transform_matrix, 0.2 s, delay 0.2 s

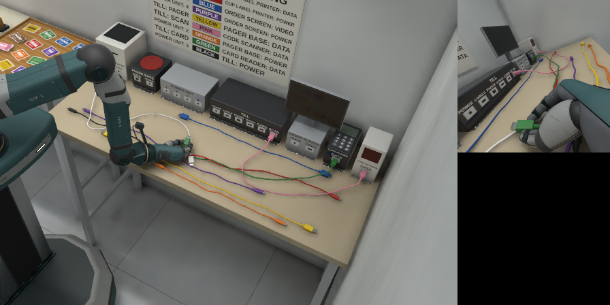R 395 477 863, -1 92 -40, 100 1 1, 5, tips 14 33 124, 16 61 125, 6 44 68. Base. Camera 980 -459 2039, -28 61 -74, 88 47 6
matrix: -0.011 1.000 -0.011 0.395 0.398 0.014 0.917 0.477 0.917 0.006 -0.399 0.863; gripper: 0.005; thumb: 0.014 0.033 0.124; index: 0.016 0.061 0.125; middle: 0.006 0.044 0.068
base: 0.000 0.000 0.000

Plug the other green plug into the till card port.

matrix: -0.001 1.000 -0.004 0.395 0.344 0.004 0.939 0.477 0.939 0.000 -0.344 0.861; gripper: 0.000; thumb: 0.016 0.038 0.123; index: 0.016 0.057 0.124; middle: 0.007 0.044 0.069
base: 0.000 0.000 -0.001
